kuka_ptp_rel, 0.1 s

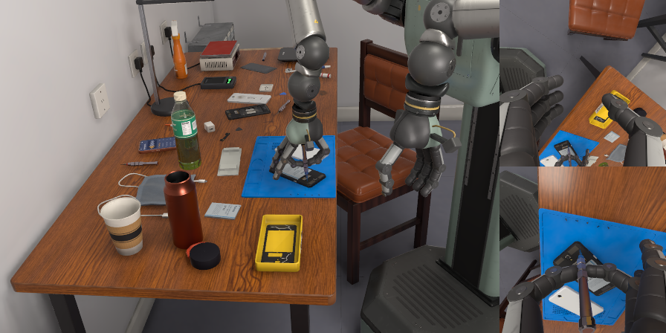R joints 120 11 -133 111 -52 18 -160, 465 -98 67, -3 -9 -100, 96 -30 0, 5, tips 0 -13 129, 23 81 144, 0 10 131, -23 81 144. L joints 139 55 -126 125 -76 15 -26, 472 292 216, 18 0 -98, 98 -2 18, 52, tips 0 36 145, 23 -34 146, 0 -34 146, -23 -34 146. Torso joints 629. Base. Camera 1056 971 770, -33 -80 -49, -90 42 -8

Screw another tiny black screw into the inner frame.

R: PTP_REL {A1 -0.30, A2 -0.11, A3 -0.06, A4 -0.10, A5 0.07, A6 -0.25, A7 0.03}
R: GRIP(0.0)
L: GRIP(52.3)
